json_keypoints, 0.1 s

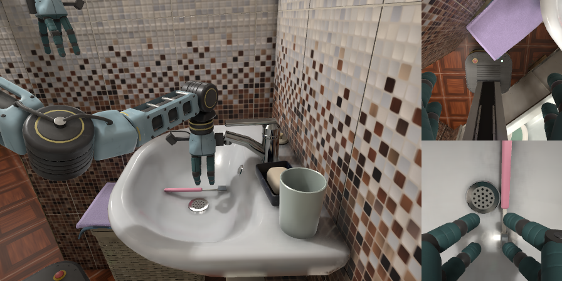R 500 -423 798, 0 0 -100, 71 70 0, 24, tips 19 -20 131, 19 20 131, -19 20 131, -19 -20 131. L 347 -29 1120, 0 0 -100, 0 -100 0, 112, tips 19 66 131, 19 -66 131, -19 -66 131, -19 66 131. Camera 115 -866 1186, 61 66 -44, 71 -70 -5
{"right": {"points": [500.1, -423.4, 917.5, 484.3, -438.1, 797.5, 515.3, -407.5, 797.6], "thumb": [18.5, -19.9, 130.9], "index": [18.6, 19.9, 131.2], "middle": [-18.6, 19.9, 131.1], "ring": [-18.6, -20.1, 131.1]}, "left": {"points": [347.2, -28.8, 1240.0, 347.0, -94.4, 1119.9, 347.0, 37.3, 1120.2], "thumb": [18.6, 66.1, 131.0], "index": [18.6, -66.1, 131.0], "middle": [-18.6, -66.1, 131.0], "ring": [-18.6, 66.1, 131.0]}}

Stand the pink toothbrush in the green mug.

{"right": {"points": [500.8, -418.2, 911.5, 484.9, -433.0, 791.4, 516.1, -402.2, 791.5], "thumb": [18.5, -19.7, 131.4], "index": [18.6, 20.2, 131.3], "middle": [-18.6, 19.6, 131.1], "ring": [-18.6, -20.4, 131.2]}, "left": {"points": [347.0, -28.5, 1240.0, 346.9, -94.2, 1120.0, 346.9, 37.5, 1120.1]}}
